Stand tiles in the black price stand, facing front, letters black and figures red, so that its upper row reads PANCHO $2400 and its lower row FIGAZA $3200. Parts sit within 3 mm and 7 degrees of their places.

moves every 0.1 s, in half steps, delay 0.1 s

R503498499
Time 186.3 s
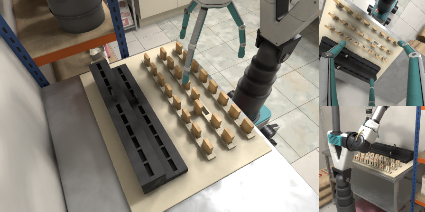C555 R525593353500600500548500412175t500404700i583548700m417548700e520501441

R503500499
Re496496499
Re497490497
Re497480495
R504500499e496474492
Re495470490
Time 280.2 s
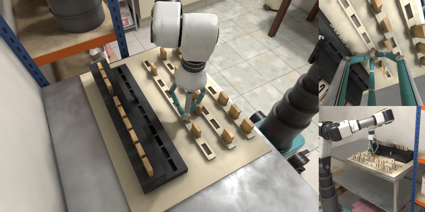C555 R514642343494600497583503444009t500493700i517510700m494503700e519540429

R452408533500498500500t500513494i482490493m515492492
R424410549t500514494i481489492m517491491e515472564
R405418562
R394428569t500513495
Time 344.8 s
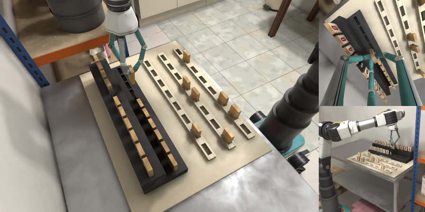C555 R471621370496600494584500446006t500493697i513509700m495500696e523540448

R491592503i483486492m512498496
R499560502
hold
hold
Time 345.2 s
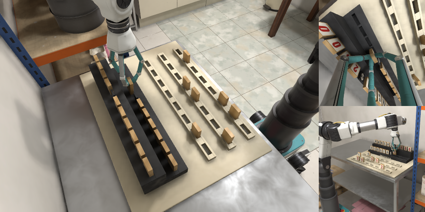C555 R469635371496600494584501446006t500493697i514508700m495500696e522546447

hold
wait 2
R505498497501500498500
R505502497501498496500
R508506496502498494500
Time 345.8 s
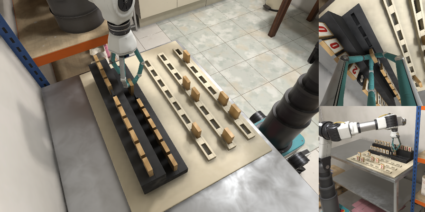C555 R469636371495600494584501446006t500493697i514508700m495500696e522546447

R505510497
R504512499503500497500m512499496
R502514501
R504514501
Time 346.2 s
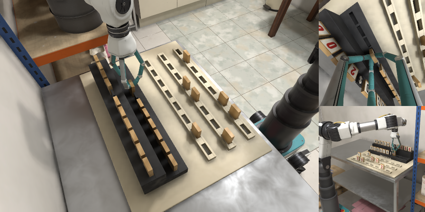C555 R469638370498600495585499447006t500493697i514508700m495500696e521547446

R503514499500500500500
R503512499
R503508499
hold
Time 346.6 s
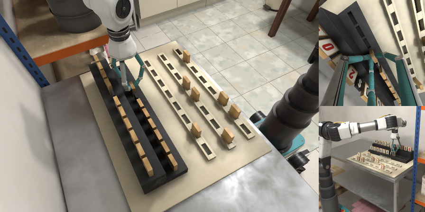C555 R469640370499600496585499447006t500493697i514508700m495500696e521548445

hold
Rt500507498i485489494m510499497
R503500499t500503499i494495498m504500499
Rt500499500i500501500m499500500
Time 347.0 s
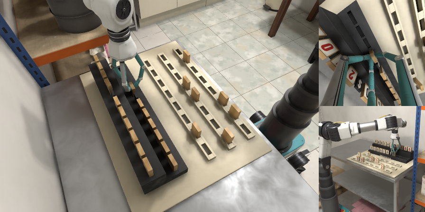C555 R469641370498600495585499447006t500493697i514508700m495500696e521549445

Ri501501500m499501500
Rt500498500i501501500m499501500
R503492499t500498500i501501500m498501500
R504468499t500495500i503502499m496503500
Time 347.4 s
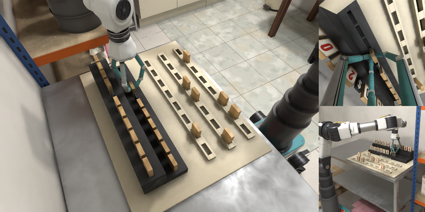C555 R469641370499600495585499447010t500491698i516509700m494501697e521549445

R509442505t500489501i506504500m489508502
R529422522t500489501i504503499m489508502
R555418545t500493501i501501500m492506502
R583438570501502503500t500497501i499499500m496503501
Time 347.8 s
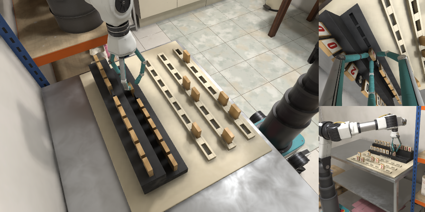C555 R470635371498600495585499447029t500480699i521513700m484508698e522546447

R604464588e552484621
R616490598501502503500e559498626
R623506602501502503500e566514628
R624514604e573526626
